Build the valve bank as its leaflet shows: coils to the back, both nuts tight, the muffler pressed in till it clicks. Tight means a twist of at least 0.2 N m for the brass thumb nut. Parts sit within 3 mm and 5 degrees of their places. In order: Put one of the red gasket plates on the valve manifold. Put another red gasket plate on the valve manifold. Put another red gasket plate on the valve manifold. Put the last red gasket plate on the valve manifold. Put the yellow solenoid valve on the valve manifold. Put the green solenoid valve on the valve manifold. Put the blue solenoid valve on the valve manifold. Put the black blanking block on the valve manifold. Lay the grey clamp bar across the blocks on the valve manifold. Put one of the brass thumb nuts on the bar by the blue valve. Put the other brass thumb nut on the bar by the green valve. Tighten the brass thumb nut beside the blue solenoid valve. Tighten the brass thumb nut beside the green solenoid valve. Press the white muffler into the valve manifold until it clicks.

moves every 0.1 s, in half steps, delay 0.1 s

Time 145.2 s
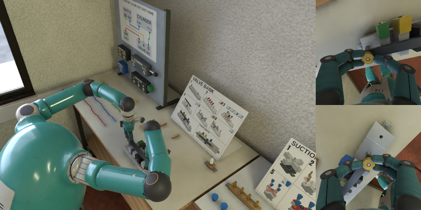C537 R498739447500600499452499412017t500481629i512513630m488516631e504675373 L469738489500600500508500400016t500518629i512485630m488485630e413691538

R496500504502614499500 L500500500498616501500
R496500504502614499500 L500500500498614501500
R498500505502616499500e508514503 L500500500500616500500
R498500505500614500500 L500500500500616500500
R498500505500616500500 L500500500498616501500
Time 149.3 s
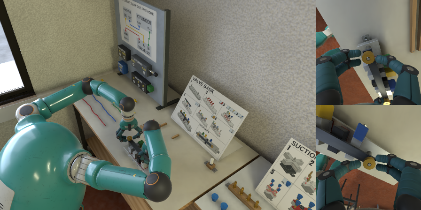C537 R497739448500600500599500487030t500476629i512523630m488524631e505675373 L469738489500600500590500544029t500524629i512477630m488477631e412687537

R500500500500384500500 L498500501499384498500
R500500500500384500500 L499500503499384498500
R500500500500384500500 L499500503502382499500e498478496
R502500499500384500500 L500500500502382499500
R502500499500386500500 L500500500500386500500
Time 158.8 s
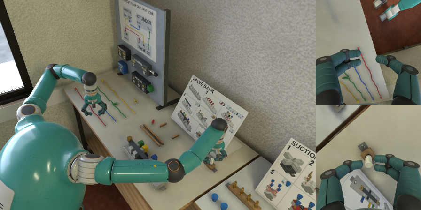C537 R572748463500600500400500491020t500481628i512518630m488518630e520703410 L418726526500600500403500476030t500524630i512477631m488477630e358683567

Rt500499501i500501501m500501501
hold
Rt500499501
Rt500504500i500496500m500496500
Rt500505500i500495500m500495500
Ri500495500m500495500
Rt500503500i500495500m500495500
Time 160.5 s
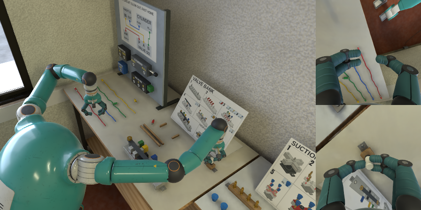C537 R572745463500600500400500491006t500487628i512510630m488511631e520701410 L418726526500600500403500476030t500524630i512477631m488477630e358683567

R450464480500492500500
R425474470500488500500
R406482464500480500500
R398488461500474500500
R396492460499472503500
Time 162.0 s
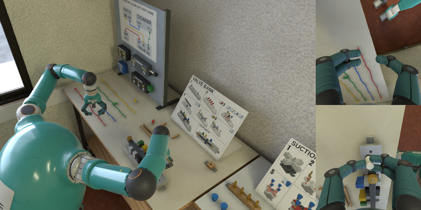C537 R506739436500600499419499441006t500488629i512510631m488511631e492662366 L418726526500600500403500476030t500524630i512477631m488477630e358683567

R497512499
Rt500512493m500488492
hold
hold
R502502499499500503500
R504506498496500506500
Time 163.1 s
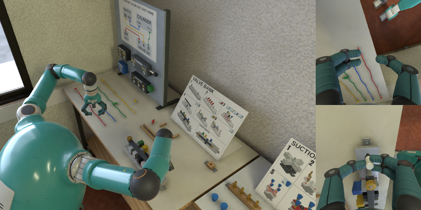C537 R507743435492600495419490442006t500488629i512510631m488511631e496665368 L418726526500600500403500476030t500524630i512477631m488477630e358683567

R500510500
R500510500
R500510500
R500512500
R500512500
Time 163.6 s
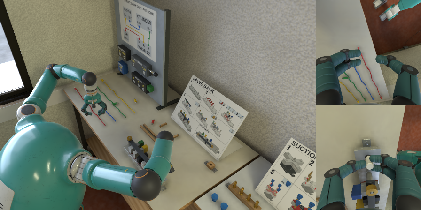C537 R507746435492600495419490442006t500488629i512510631m488511631e496666368 L418726526500600500403500476030t500524630i512477631m488477630e358683567

R500510500
R500500500
hold
hold
hold
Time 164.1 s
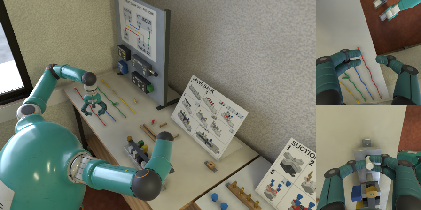C537 R507746435492600495419490442006t500488629i512510631m488511631e496666368 L418726526500600500403500476030t500524630i512477631m488477630e358683567

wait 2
R500502500
R500506500
R500510500497500499500
R500516500
R500520500t500511494i500488493m500487492
R500522500
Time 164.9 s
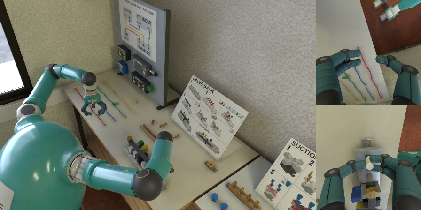C537 R507747435493600494419490442006t500488628i512511630m488511630e497667369 L418726526500600500403500476030t500524630i512477631m488477630e358683567

R500526500t500512493i500488494m500488494
R502500499
hold
hold
hold
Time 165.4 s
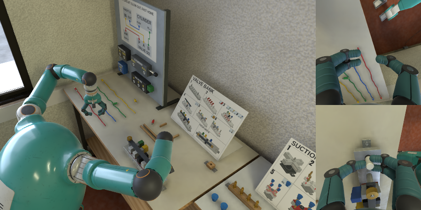C537 R507747435492599494419490442006t500488629i512510630m488511630e497667369 L418726526500600500403500476030t500524630i512477631m488477630e358683567

hold
hold
R500498500
R500494500503500501500
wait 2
R500498500t500510494i500491495m500491495
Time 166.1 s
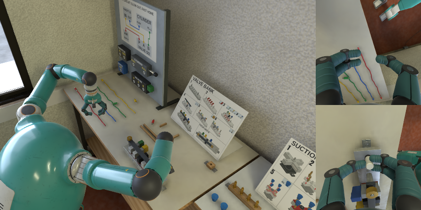C537 R507746435492600495419490442006t500487629i512510631m488511631e496666368 L418726526500600500403500476030t500524630i512477631m488477630e358683567

R500502500t500503498i500497498m500497498
Rt500499500i500501500m500501500
Rt500498500i500502500m500502500
Rt500496500i500504500m500504500
R500500500t500495500i500505500m500505500
R500488500t500488501i500513500m500513500
R502470499t500483502i500517500m500517500
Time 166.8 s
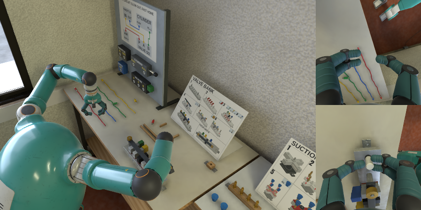C537 R507746435492600495419490442015t500483629i512515631m488515631e496666368 L418726526500600500403500476030t500524630i512477631m488477630e358683567

R513448489501500497500t500486501i500516500m500515500
R525432479503500496500t500492500
R532424471504500494500t500497499
R535426467505500493500
R531436472505500493500
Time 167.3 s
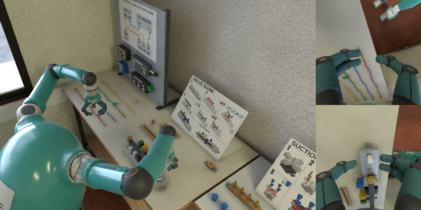C537 R513730431496600497419495442048t500467630i512532631m488532631e485658363 L418726526500600500403500476030t500524630i512477631m488477630e358683567

R524448477504500494500
R519464484503500496500
R513478489
R506490495
R502498499499500498500
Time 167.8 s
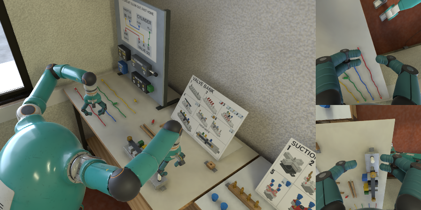C537 R518719426499600500419500441048t500467629i512532631m488532631e481656361 L418726526500600500403500476030t500524630i512477631m488477630e358683567

R500500500
hold
hold
hold
hold
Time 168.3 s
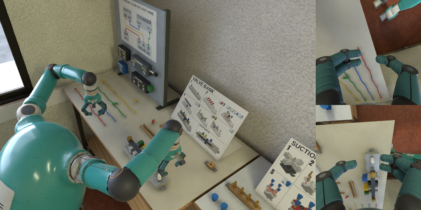C537 R518719426500600500419500442048t500467629i512532631m488532631e480656361 L418726526500600500403500476030t500524630i512477631m488477630e358683567

hold
hold
hold
hold
hold
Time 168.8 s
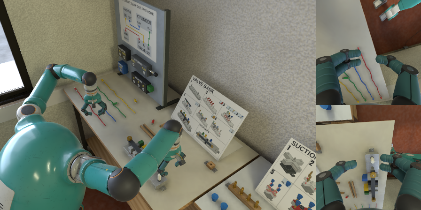C537 R518719426500600500419500442048t500467629i512532631m488532631e480656361 L418726526500600500403500476030t500524630i512477631m488477630e358683567

done
